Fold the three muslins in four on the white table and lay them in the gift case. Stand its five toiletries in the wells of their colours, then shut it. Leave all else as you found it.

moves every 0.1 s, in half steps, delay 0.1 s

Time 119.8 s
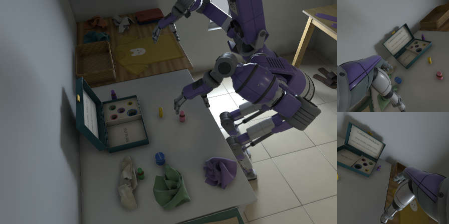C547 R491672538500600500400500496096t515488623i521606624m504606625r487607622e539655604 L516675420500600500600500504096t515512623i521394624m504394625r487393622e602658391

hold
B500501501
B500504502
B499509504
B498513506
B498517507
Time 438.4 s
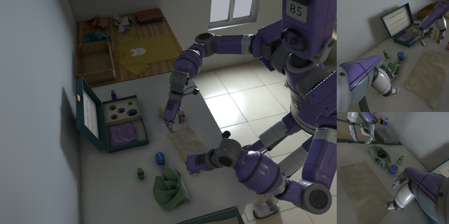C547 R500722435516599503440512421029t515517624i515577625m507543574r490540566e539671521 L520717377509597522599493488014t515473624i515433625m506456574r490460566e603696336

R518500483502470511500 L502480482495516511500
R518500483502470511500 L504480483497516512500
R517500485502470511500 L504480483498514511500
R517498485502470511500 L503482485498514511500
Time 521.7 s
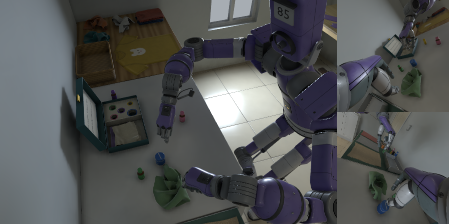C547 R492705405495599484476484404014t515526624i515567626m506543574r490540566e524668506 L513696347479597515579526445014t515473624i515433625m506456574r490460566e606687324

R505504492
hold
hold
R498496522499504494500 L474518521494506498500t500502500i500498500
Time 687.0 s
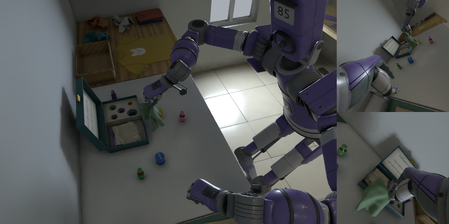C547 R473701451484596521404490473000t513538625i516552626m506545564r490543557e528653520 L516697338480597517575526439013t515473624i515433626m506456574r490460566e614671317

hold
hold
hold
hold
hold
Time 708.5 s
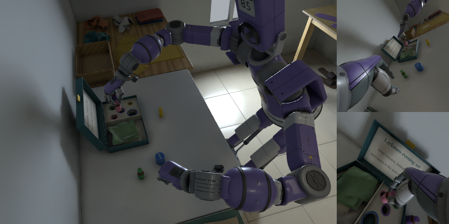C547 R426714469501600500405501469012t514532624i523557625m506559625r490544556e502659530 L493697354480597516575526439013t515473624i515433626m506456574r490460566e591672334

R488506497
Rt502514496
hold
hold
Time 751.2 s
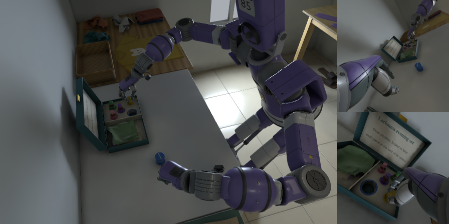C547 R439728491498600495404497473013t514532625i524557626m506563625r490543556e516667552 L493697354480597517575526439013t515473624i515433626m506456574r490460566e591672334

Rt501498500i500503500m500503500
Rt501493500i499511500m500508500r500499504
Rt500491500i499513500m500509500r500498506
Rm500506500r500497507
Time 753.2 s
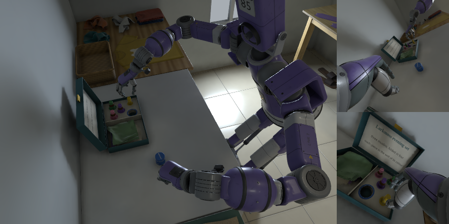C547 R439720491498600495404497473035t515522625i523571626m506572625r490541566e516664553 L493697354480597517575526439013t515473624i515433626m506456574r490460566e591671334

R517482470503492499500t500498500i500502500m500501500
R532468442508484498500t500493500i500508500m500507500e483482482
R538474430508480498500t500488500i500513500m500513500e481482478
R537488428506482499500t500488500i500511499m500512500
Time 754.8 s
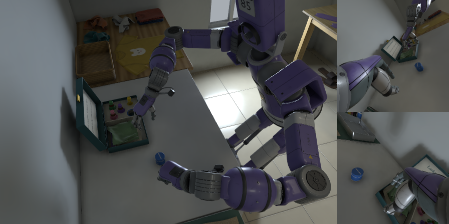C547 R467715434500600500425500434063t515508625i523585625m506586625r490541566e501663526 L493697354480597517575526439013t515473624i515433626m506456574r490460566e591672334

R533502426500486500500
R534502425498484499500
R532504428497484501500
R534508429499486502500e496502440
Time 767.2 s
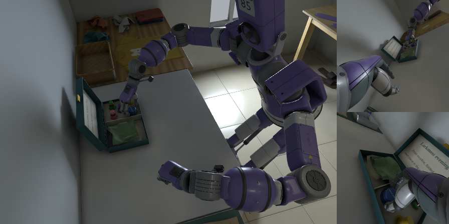C547 R443731474500600500440500420050t515514625i524580625m506579626r490540566e510669543 L493697354480597517575526439013t515473624i515433626m506456574r490460566e591672334

R500442500499502502500
R502444501496506502500
R500444500494514506500
R500444500492522509500
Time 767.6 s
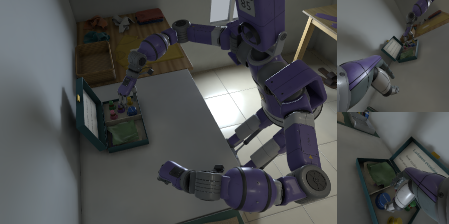C547 R443719474498600498437498422050t515514625i524580625m506579626r490540566e511665545 L493697354480597517575526439013t515473624i515433626m506456574r490460566e591672334

R499444497489524510500e511478519
R498444496489524510500e509476515
R498446496492526509500
R498450496492524509500
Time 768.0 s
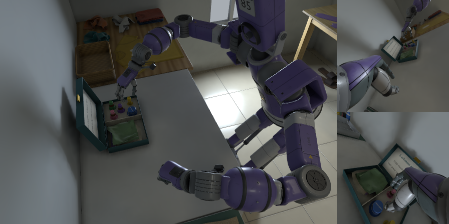C547 R442706473490599492425487436050t515514625i524580625m506579626r490540566e513660550 L493697354480597517575526439013t515473624i515433626m506456574r490460566e591671334

R497470498494514506500
R498490499
hold
hold
hold
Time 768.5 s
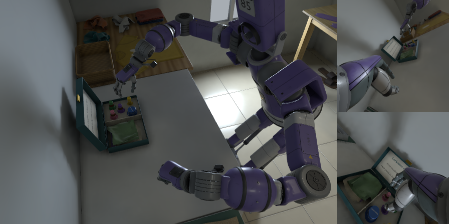C547 R442701473486598490420482443050t515514625i524580625m506579626r490540566e514659551 L493697354480597517575526439013t515473624i515433626m506456574r490460566e591672334

hold
R501502498
hold
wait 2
R491472492498506503500
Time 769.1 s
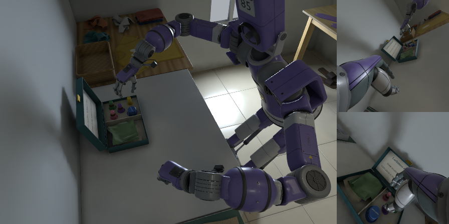C547 R442701473486598490420482443050t515514625i524580625m506579626r490540566e514659551 L493697354480597517575526439013t515473624i515433626m506456574r490460566e591672334

R481446485496512507500
R474438481496514509500
R471442479496516509500
R469450478495516508500
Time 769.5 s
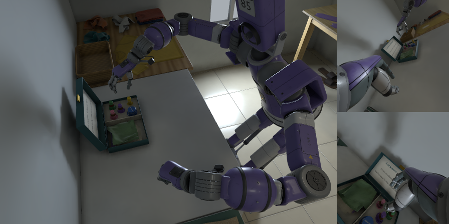C547 R437690469480597489416477451050t515514625i524580625m506579626r490540566e512657548 L493697354480597517575526439013t515473624i515433626m506456574r490460566e591672334

R467458477495514508500e482482472
R464468479496514509500
R462474478497512508500
R457482475497510505500
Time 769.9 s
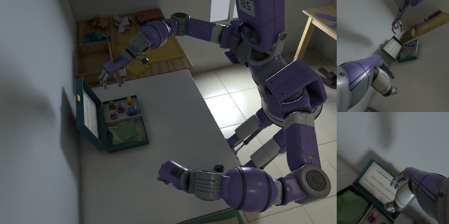C547 R429682464473595488413470461050t515514625i524580625m506579626r490540566e508653542 L493697354480597517575526439013t515473624i515433626m506456574r490460566e591672334

R452484471498510506500
R449488469498510506500
R444488469498510506500
R442492472498510506500
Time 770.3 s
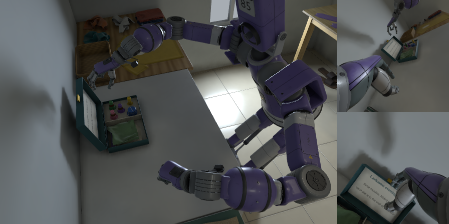C547 R418678458469594489411467468050t515514625i524580625m506579626r490540566e503653531 L493697354480597517575526439013t515473624i515433626m506456574r490460566e591672334

R444494473498508506500e482492439
R444498476498508506500
R444502480500508504500
R446518484
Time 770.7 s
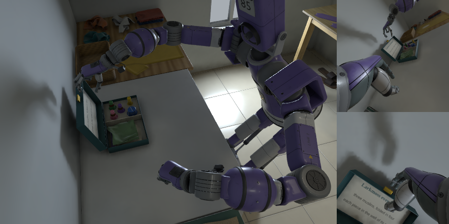C547 R406677452465593490411463474050t515514625i524580625m506579626r490540566e499651517 L493697354480597516575526439013t515473624i515433626m506456574r490460566e591671334

R454528487
R471522493
hold
R499502502
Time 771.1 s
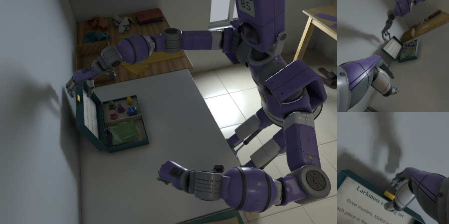C547 R397681450465593490410463475050t515514625i524580625m506579626r490540566e498653504 L493697354480597517575526439013t515473624i515433626m506456574r490460566e591672334

hold
hold
hold
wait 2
R497498501
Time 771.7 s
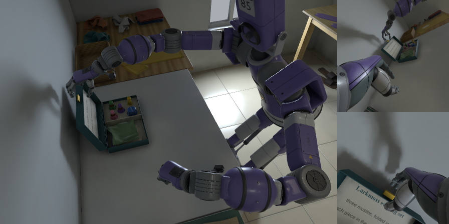C547 R398681450464593490411463475050t515514625i524580625m506579626r490540566e497654504 L493697354480597517575526439013t515473624i515433626m506456574r490460566e591672334

hold
hold
hold
R501510498
R501522498
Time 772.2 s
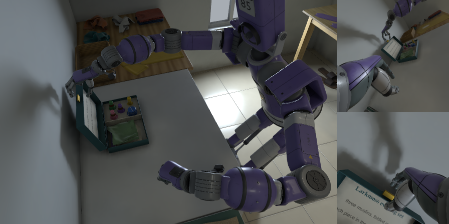C547 R397681450464593490411463475050t515514625i524580625m506579626r490540566e497654504 L493697354480597517575526439013t515473624i515433626m506456574r490460566e591672334

R500526500
R499524502
R499524502
R500522500
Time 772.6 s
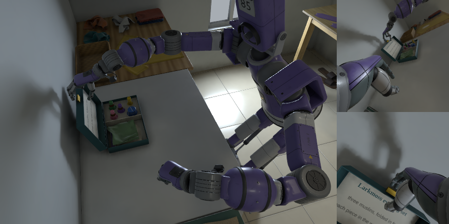C547 R397686450464593490411463475050t515514625i524580625m506579626r490540566e497656504 L493697354480597517575526439013t515473624i515433626m506456574r490460566e591672334

R500514500
hold
hold
hold
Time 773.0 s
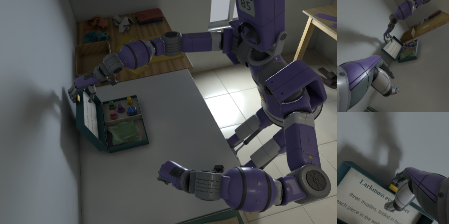C547 R397689450464593490411463475050t515514625i524580625m506579626r490540566e497658505 L493697354480597517575526439013t515473624i515433626m506456574r490460566e591672334

R508500503
R518498505
R522496507
R520494506e503494528
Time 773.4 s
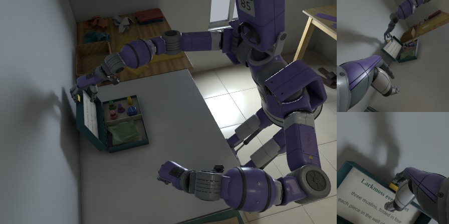C547 R400689451464593490411463475051t515514625i524580625m506579626r490540566e498658508 L493697354480597517575526439013t515473624i515433626m506456574r490460566e591672334

R521492504e505488529
R520492506i499499500
R520492506
R518494505i500499500
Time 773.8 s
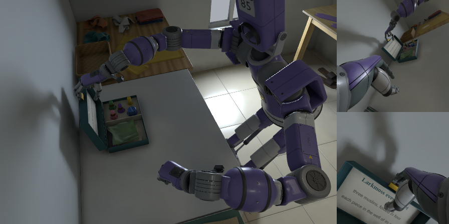C547 R404688452464593490411463475050t515514625i524580625m506579626r490540566e498656514 L493697354480597517575526439013t515473624i515433626m506456574r490460566e591672334

R520494506
R521494504
R520496506
R520496506
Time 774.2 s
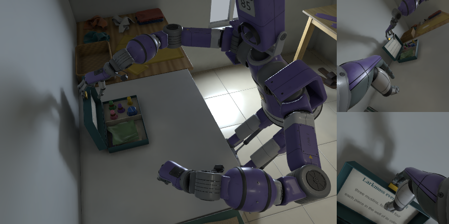C547 R408686453464593490411462475050t515514625i524579625m506579626r490540566e499656519 L493697354480597517575526439013t515473624i515433626m506456574r490460566e591672334

R520498506
R520498506
R520498506
R518498505
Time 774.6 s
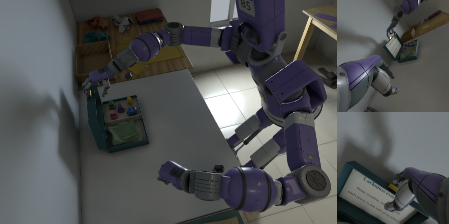C547 R413686455464593490411462475050t515514625i524579625m506579626r490540566e500656523 L493697354480597517575526439013t515473624i515433626m506456574r490460566e591672334

R512500503
hold
hold
hold
R500498500501500498500t500506500i500494500m500494500
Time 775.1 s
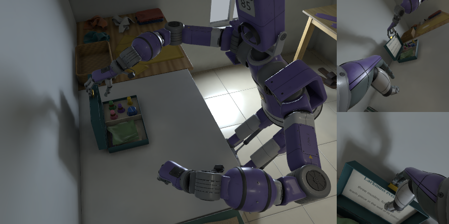C547 R415685455464593490411463475050t515514625i524579625m506579626r490540566e501656526 L493697354480597517575526439013t515473624i515433626m506456574r490460566e591672334

R500496500500500496500t500511500i500489500m500488500
R500496500500500496500t500513500i500488500m500488500
R501498498502500494500t500504499i500498500m500498499
R503500499502500494500t501515496i499493498m500492497r500500498
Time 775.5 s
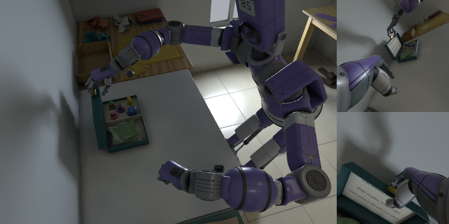C547 R415684455466594491410465475028t515525625i524568625m506569626r490540566e501655525 L493697354480597517575526439013t515473624i515433626m506456574r490460566e591672334

R500500500502500494500t502527490i498486496m500486495r500500497
R499498502502500494500t503533486i498481494m499482494r500500497
R502498501502500494500t503525489r500500497
R500496500500500496500t502523490i498487496r500500497
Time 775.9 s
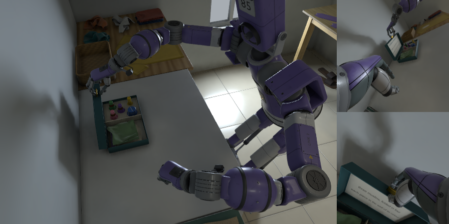C547 R416684455471595492408470475011t516537622i523563624m506563624r490540563e500654523 L493697354480597517575526439013t515473624i515433626m506456574r490460566e591672334

R499496502502500497500t502520492i498489497m500490496r500500497
R499496502501500498500t501515494i499493498m501493498r500501497
Rt501510496i500496499m501497499r500501497
Rt500505498i500499500m500499500r500501497
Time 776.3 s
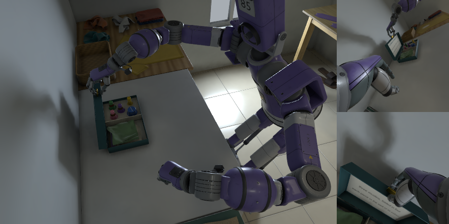C547 R416684455474596493407473474010t516536623i523561624m506561624r490541559e500653522 L493697354480597517575526439013t515473624i515433626m506456574r490460566e591672334

Rt499502499i500501500m500501500r500501498
R502498501t499499500i500501500m500501500r500501499
R509498504t499499501r500501501
R518500505501500498500t499500500i500499500m500499500r500500502
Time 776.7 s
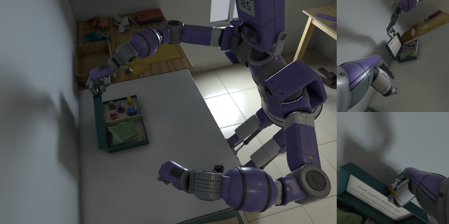C547 R416683455473596493407472475013t516535622i523563625m506563624r490542556e500653523 L493697354480597517575526439013t515473624i515433626m506456574r490460566e591672334

R521502504t499495502i500501501m500501501r500498507
R520502506r500499507e505496518
R520504506499500502500r500499506e508496522
R520506506498500506500r500499503
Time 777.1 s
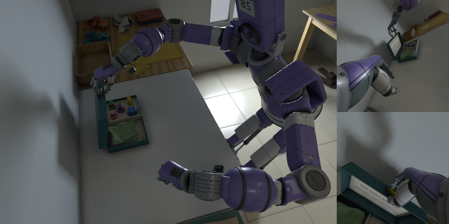C547 R421684457474596493407473475018t515531624i523564625m506563625r490541564e501653526 L493697354480597517575526439013t515473624i515433626m506456574r490460566e591672334

R520506506497500508500r500499502
R520508506497500508500
hold
R503502499
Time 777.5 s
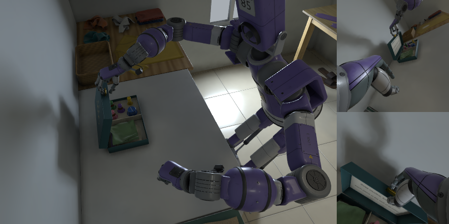C547 R425685458468594491409467475019t515530625i523564625m506564625r490540566e503654532 L493697354480597517575526439013t515473624i515433626m506456574r490460566e591671334

hold
R500500500500500500500
R507504504500500504500
R516506505497500508500
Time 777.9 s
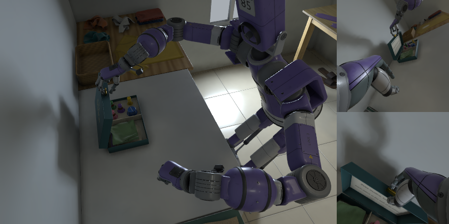C547 R425685458467594491409466475019t515530625i523564625m506564625r490540566e503655532 L493697354480597517575526439013t515473624i515433626m506456574r490460566e591671334

R520508506496500509500
R520510506498500511500
R518510505498500511500
R518510505496500509500i501500500
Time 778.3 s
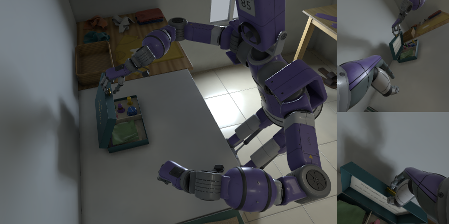C547 R429686459460591489412459476019t515530625i523564625m506564625r490540566e505657537 L493697354480597517575526439013t515473624i515433626m506456574r490460566e591671334

R520512506496500509500
R518512505498500511500
R518512505498500511500
R518512505498500511500
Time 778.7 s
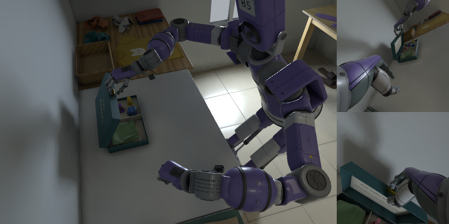C547 R433688460453587487416451477018t515530625i524563625m506564625r490540566e508660541 L493697354480597517575526439013t515473624i515433626m506456574r490460566e591671334

R518514505496500509500
R517512504496500509500
R511508502
hold
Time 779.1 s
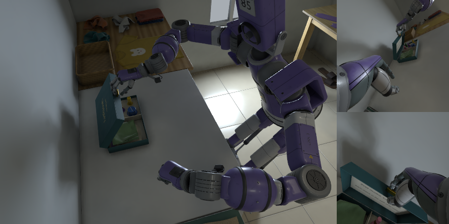C547 R437690461446583485420444478018t515530625i524563625m506564625r490540566e510664544 L493697354480597517575526439013t515473624i515433626m506456574r490460566e591671334

Ri499501500
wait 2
R505508503500500504500
R514514504499500509500e509508513
R520518506498500511500e510510514
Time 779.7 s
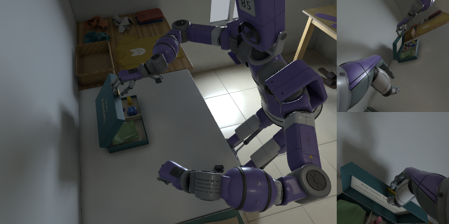C547 R437691461445582485421443478019t515530625i523564625m506564625r490540566e511665545 L493697354480597517575526439013t515473624i515433626m506456574r490460566e591671334

R517518506496500509500
R516516505497500508500i501500500
R517518504499500509500
R517518504499500509500
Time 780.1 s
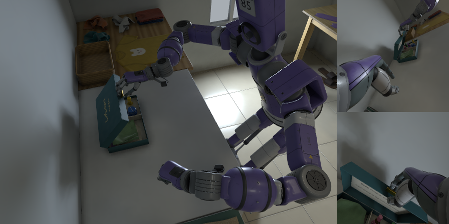C547 R441694462439577483425437480019t515530625i523564625m506564625r490540566e513668548 L493697354480597517575526439013t515473624i515433626m506456574r490460566e591671334

R517520504497500508500
R516518505498500506500i500501501
R516520505498500506500
R514520504497500508500
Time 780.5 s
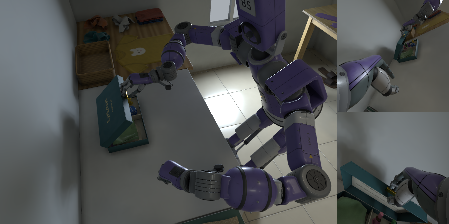C547 R445697463434573482430432481018t515530625i524563625m506564625r490540566e515671550 L493697354480597517575526439013t515473624i515433626m506456574r490460566e591671334

R514520504497500508500
R512520503498500506500
R512520503500500504500
R514522504500500504500
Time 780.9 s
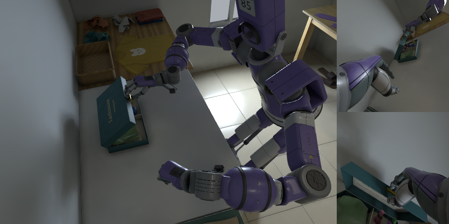C547 R448700464430568480434427482018t515530625i524563626m506564625r490540566e517674551 L493697354480597517575526439013t515473624i515433626m506456574r490460566e591671334

R512522503498500506500
R512522503
R512522503500500504500
R509520504500500504500
